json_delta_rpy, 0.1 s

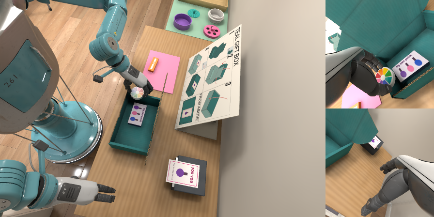R 495 -279 148, 0 0 -100, 100 0 0, 96, tips 15 -12 123, 21 106 124, 4 106 125. L 522 90 97, 0 0 -100, -100 0 0, 48, tips 15 -14 124, 21 -76 125, 4 -77 125. Base. Camera 631 -239 691, 1 43 -90, 97 21 12

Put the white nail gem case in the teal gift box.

{"left": {"position": {"x": 1.7, "y": -12.6, "z": 4.5}, "grip": 0.26, "thumb": {"thumb_x": -0.1, "thumb_y": 4.6, "thumb_z": 0.9}, "index": {"index_x": -0.2, "index_y": -2.8, "index_z": 0.4}, "middle": {"middle_x": -0.1, "middle_y": -1.7, "middle_z": -0.1}}}
